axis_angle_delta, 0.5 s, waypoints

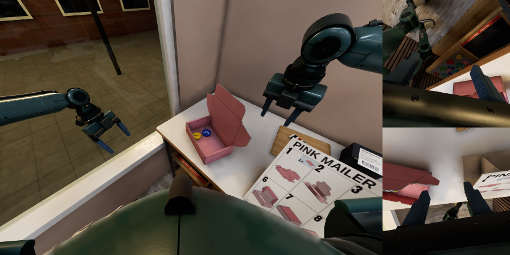R 385 -283 313, 12 -12 -99, -71 -71 0, 58. L 451 276 145, -20 -38 -90, 91 -42 -2, 88. Base. Head -4 47. Camera 109 -5 576, 68 -4 -73, -6 -100 0

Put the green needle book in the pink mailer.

right position: 0.2 -18.4 -1.8; rotation: 0.03 0.05 1.00 33.3; gripper: 7.8
left position: 0.0 0.0 0.0; rotation: 0.99 -0.15 -0.03 0.1
base: 0.0 0.0 0.0
